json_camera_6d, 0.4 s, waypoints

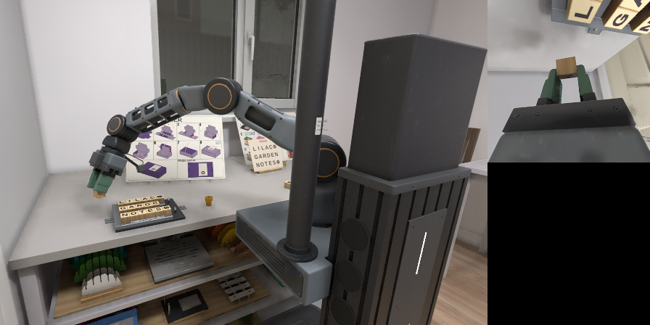R -433 72 794, -33 93 -17, 79 18 -58, 28. Base. Camera 1119, 3 -97 -26
{"arm": {"position": [-0.433, 0.072, 0.794], "rotation": [0.510, 0.326, 0.796, 0.794, 0.177, -0.582], "gripper": 0.028}, "base": [0.000, 0.000, 0.000]}

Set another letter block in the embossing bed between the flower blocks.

{"arm": {"position": [-0.271, 0.070, 0.827], "rotation": [0.723, 0.393, 0.568, 0.519, 0.234, -0.822], "gripper": 0.023}, "base": [0.000, 0.000, 0.000]}
